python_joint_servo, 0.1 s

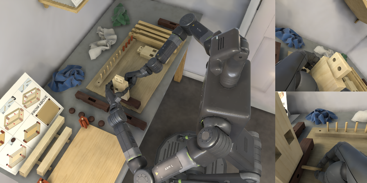R joints 67 58 -98 114 6 -37 134, 484 -152 29, 22 64 -74, 95 -32 1, 0, tips 16 38 124, 17 55 126, 6 45 63, -10 43 56, -22 42 51. L joints 47 27 -56 94 86 -26 44, 492 -77 158, -24 -93 -27, -97 25 -1, 74, tips 17 -3 125, 22 -92 125, 5 -92 125, -11 -92 122, -28 -90 109. Torso joints 287. Base. Camera 183 617 1223, 16 -53 -83, -97 -25 -3
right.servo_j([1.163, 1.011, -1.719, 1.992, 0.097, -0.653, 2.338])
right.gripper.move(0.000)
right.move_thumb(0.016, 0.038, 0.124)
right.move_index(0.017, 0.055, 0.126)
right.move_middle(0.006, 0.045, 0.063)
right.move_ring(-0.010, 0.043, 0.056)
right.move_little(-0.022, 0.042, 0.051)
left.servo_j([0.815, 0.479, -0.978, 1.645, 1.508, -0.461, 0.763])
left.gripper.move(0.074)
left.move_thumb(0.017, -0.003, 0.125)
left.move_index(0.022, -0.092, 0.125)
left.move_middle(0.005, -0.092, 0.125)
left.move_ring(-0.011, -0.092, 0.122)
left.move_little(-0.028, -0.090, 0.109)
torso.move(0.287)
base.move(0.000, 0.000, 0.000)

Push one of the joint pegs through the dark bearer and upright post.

right.servo_j([1.162, 0.992, -1.715, 1.985, 0.101, -0.666, 2.337])
right.move_thumb(0.018, 0.047, 0.121)
right.move_index(0.018, 0.046, 0.123)
right.move_ring(-0.010, 0.042, 0.057)
left.servo_j([0.812, 0.478, -0.981, 1.640, 1.510, -0.465, 0.758])
left.gripper.move(0.059)
left.move_thumb(0.013, -0.037, 0.121)
left.move_index(0.020, -0.074, 0.125)
left.move_middle(0.004, -0.082, 0.124)
left.move_ring(-0.011, -0.088, 0.122)
